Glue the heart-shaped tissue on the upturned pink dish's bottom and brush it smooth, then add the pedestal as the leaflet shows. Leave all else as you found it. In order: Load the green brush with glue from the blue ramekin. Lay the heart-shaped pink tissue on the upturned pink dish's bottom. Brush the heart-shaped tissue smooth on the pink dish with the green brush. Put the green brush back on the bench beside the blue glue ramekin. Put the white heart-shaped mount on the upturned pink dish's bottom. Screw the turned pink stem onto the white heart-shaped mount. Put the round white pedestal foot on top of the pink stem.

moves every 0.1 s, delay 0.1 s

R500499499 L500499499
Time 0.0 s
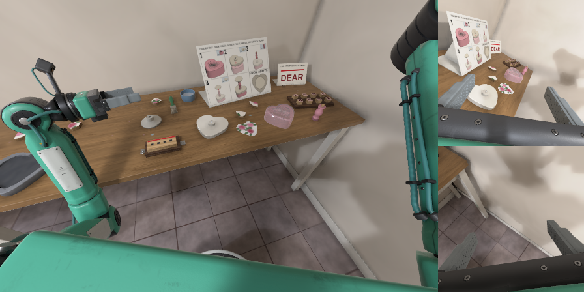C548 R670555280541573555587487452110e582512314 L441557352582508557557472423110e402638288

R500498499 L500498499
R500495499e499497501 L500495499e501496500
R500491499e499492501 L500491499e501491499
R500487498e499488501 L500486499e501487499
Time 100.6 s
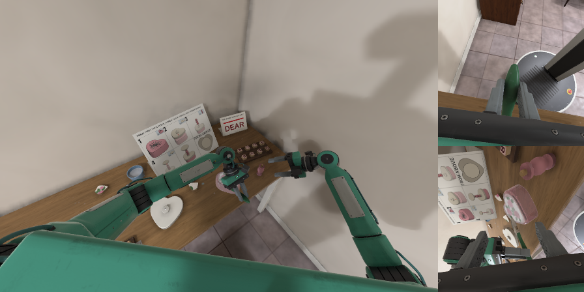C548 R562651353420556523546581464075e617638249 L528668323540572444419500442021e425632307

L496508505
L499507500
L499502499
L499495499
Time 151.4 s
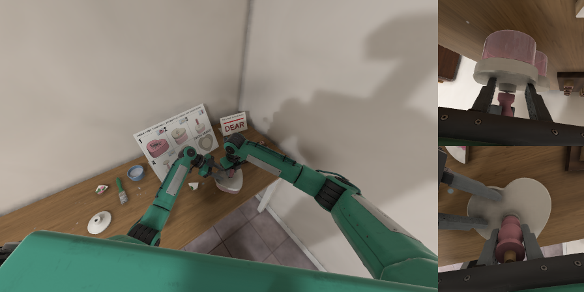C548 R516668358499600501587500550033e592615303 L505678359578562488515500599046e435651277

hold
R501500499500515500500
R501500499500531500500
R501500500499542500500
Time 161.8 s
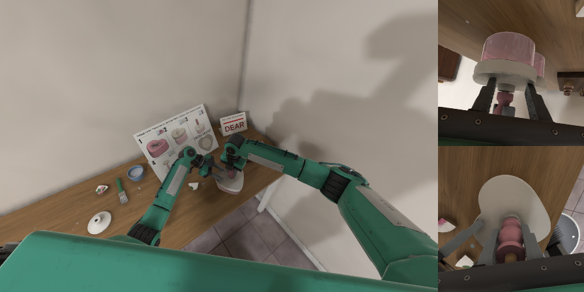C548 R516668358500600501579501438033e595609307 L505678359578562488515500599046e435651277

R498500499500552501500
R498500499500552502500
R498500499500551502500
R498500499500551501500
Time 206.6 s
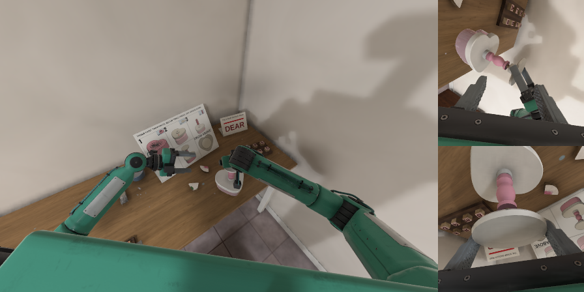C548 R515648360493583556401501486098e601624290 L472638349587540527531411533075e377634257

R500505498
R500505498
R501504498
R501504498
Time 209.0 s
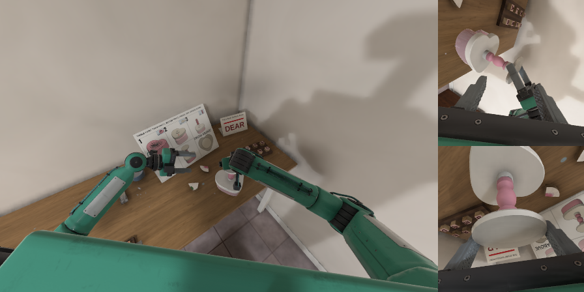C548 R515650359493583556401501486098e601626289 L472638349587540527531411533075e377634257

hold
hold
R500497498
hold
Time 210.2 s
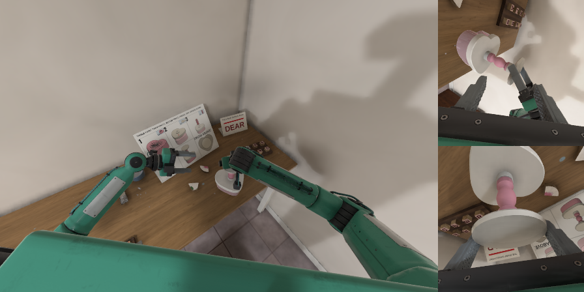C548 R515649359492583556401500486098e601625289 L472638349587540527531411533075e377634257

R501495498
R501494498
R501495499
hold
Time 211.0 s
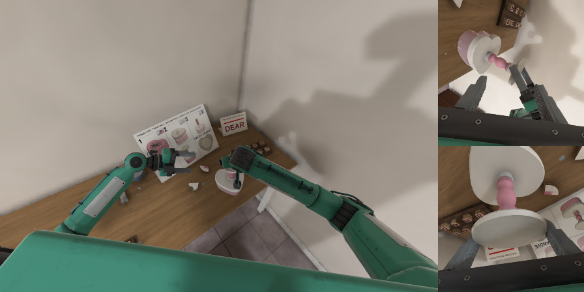C548 R515648360492583556401500486098e601625289 L472638349587540527531411533075e377634257

hold
R501500498
R501502498
R501504498
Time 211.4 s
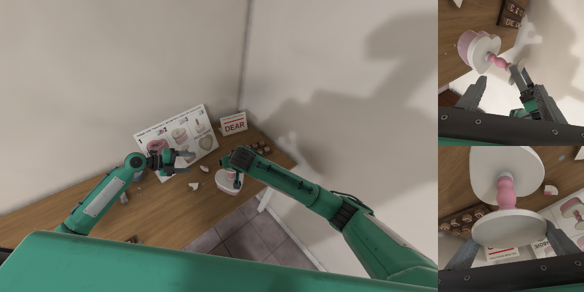C548 R515648359492583556401500486098e601625289 L472638349587540527531411533075e377634257

R501503498500500500514
R501501498
hold
hold
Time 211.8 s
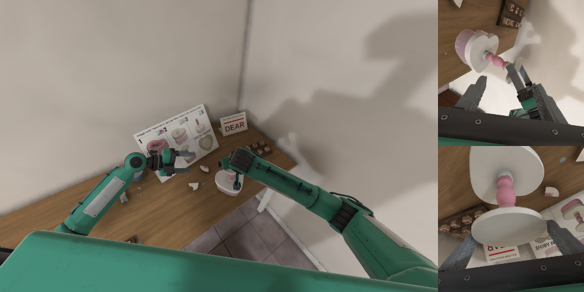C548 R515650359493583556401500486110e601626289 L472638349587540527531411533075e377634257

R501498499
R501491497
R501483495
R502477493
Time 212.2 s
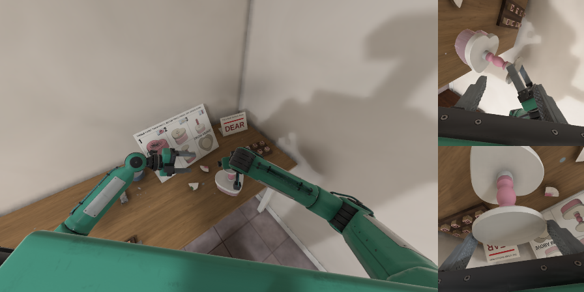C548 R515648359493583556401500486110e601625289 L472638349587540527531411533075e377634257

R502474491
R502470487e502490509
R503465483
R504462479
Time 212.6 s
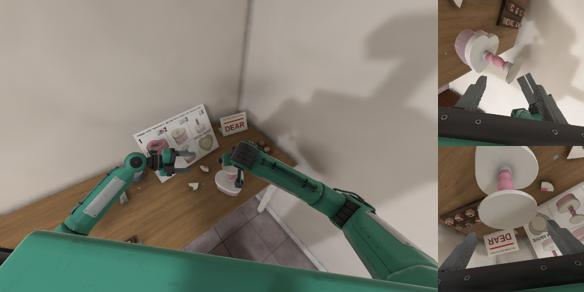C548 R516637355492583556401500486110e602622292 L472638349587540527531411533075e377634257

R503462479
R502470482
R502479488
R502489493
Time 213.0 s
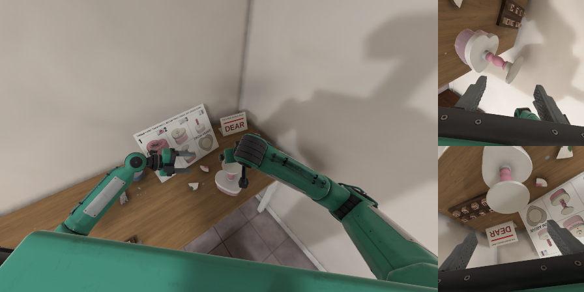C548 R517622347492583556401500486110e601619296 L472638349587540527531411533075e377634257

R501496497
R501499499
hold
hold
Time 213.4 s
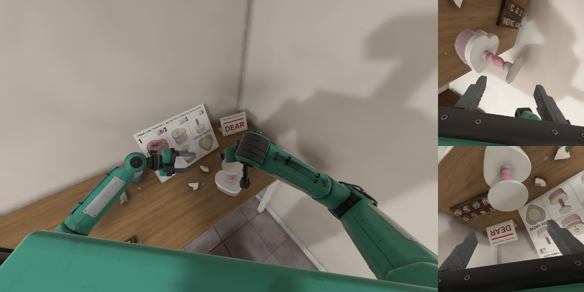C548 R517619346492583556401500486110e601618296 L472638349587540527531411533075e377634257

hold
R501500499
R501501499
hold
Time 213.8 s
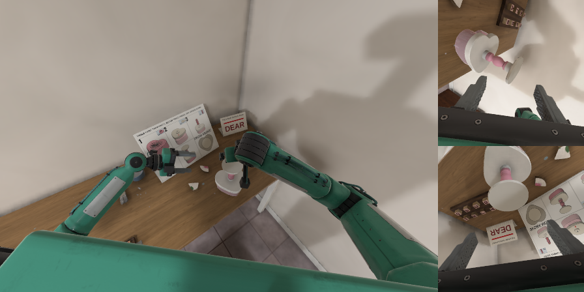C548 R517619346493583556401500486110e601618296 L472638349587540527531411533075e377634257

hold
hold
hold
hold
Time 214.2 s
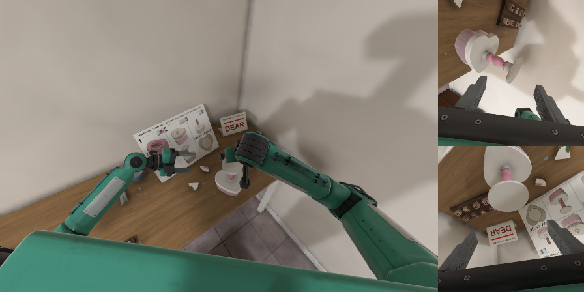C548 R517620346493583556401500486110e601618296 L472638349587540527531411533075e377634257

hold
hold
hold
hold
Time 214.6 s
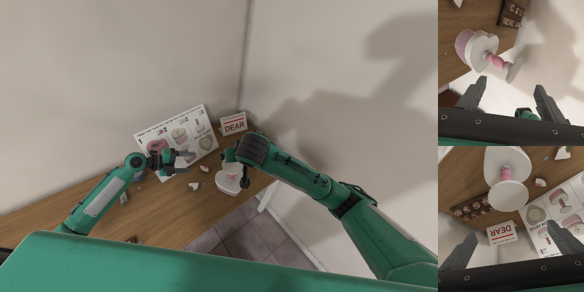C548 R517620346493583556401500486110e601618296 L472638349587540527531411533075e377634257

hold
hold
hold
hold
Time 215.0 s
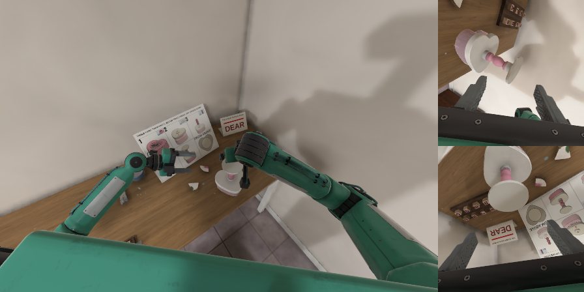C548 R517619346493583556401500486110e601618296 L472638349587540527531411533075e377634257

hold
hold
hold
hold
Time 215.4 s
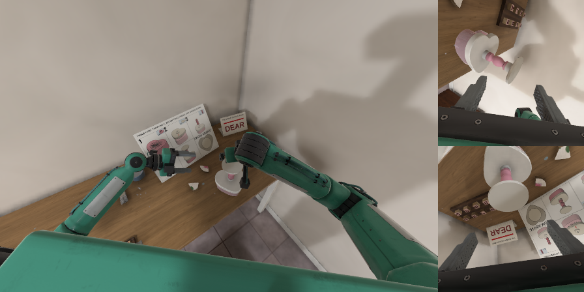C548 R517619346493583556401500486110e601618296 L472638349587540527531411533075e377634257

done
